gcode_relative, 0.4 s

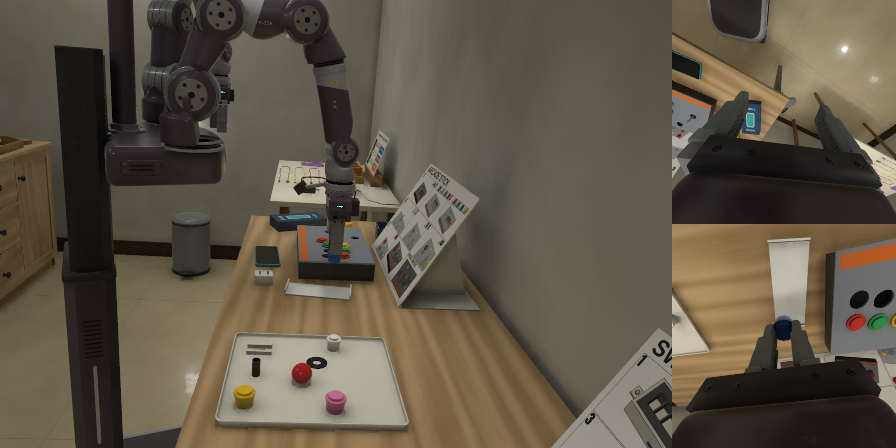R 365 -267 980, 0 -1 -100, 33 94 -1, 23. L 235 372 1169, 0 0 -100, 0 100 0, 94. Base. Camera -138 -1321 1380, 41 87 -28, 91 -41 7

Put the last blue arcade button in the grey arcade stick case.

T1 G91 G1 X32.9 Y88.4 Z-4.2 A0.0 B0.0 C0.0 S0.0
T2 G91 G1 X0.1 Y0.3 Z-0.1
